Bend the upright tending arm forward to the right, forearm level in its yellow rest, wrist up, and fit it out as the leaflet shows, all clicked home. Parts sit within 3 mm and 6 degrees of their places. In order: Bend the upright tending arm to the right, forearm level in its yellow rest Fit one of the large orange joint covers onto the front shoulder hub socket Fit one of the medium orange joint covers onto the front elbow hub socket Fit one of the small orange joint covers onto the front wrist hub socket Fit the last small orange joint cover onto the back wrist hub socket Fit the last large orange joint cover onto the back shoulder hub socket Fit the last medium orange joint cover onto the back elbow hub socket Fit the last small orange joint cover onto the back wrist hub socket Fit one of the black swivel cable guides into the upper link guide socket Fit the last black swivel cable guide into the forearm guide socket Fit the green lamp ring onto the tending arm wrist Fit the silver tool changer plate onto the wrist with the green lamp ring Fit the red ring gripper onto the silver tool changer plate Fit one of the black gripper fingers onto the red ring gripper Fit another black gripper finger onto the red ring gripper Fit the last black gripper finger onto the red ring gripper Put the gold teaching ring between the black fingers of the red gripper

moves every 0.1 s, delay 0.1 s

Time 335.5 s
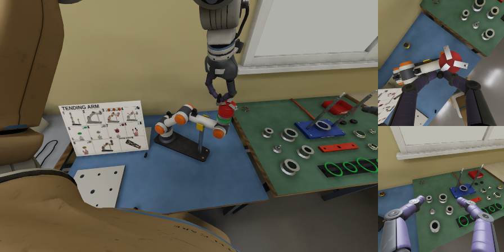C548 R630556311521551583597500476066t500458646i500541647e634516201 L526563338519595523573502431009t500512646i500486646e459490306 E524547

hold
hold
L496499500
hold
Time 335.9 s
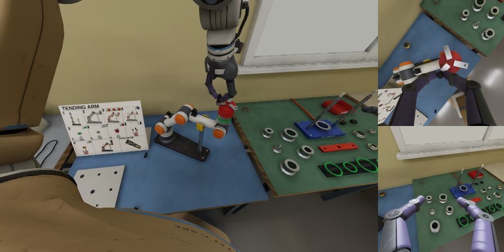C548 R630556311521551583597500476066t500458646i500541647e634516201 L526563338519595523573502431009t500512646i500486646e459490306 E524547

hold
L497502500
L497505500t500488495i500518492
L497505500t500486494i500521490
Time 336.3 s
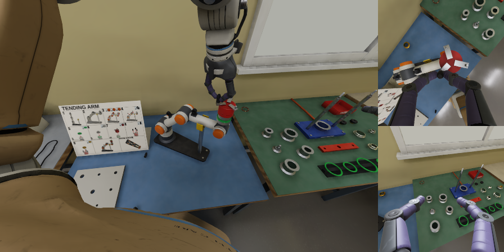C548 R630556311521551583597500476066t500458646i500541647e634516201 L526563338520595523573502431009t500512646i500486646e458491307 E524547

L498504500i500521490
L498503500t500485493
L497502500
hold
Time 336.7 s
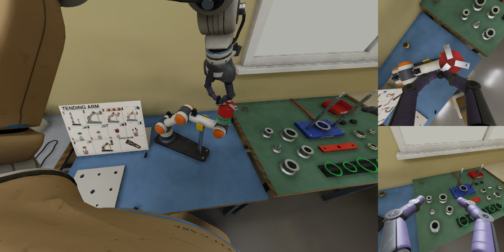C548 R630556311521551583597500476066t500458646i500541647e634516201 L526565339520595523573501431008t500512646i500487646e458491308 E524547

hold
L497499500
L497497500
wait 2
Lt500489495i500515493
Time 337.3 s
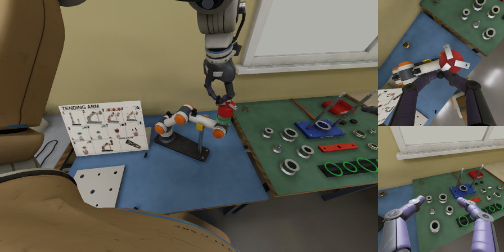C548 R630556311521551583597500476066t500458646i500541647e633516201 L526564338520595523573502431009t500513646i500487646e458491307 E524547

Lt500496498i500505498
Lt500501500i500499500
L498497499t500503500i500497500
Lt500504500i500495500
Lt500512499i500488500
Lt500511500i500490501
